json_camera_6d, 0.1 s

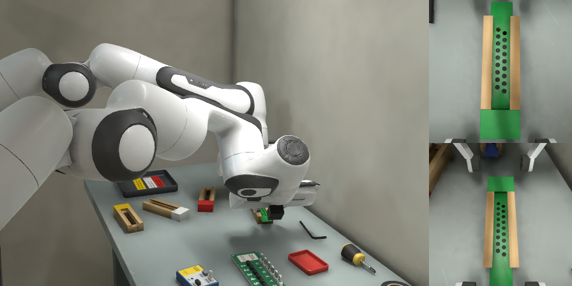R 131 158 1318, -10 51 85, 99 -3 13, 40. L 110 119 1461, 6 99 -11, -99 4 -15, 56. Camera 596, 1 -95 -30
{"right": {"position": [0.131, 0.158, 1.318], "rotation": [-0.097, -0.859, 0.503, 0.991, -0.034, 0.132], "gripper": 0.040}, "left": {"position": [0.110, 0.119, 1.461], "rotation": [0.141, -0.118, -0.983, -0.988, 0.039, -0.147], "gripper": 0.056}}

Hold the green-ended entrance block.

{"right": {"position": [0.131, 0.174, 1.326], "rotation": [-0.095, -0.859, 0.503, 0.991, -0.033, 0.131], "gripper": 0.040}, "left": {"position": [0.111, 0.137, 1.460], "rotation": [0.142, -0.118, -0.983, -0.988, 0.038, -0.147], "gripper": 0.056}}
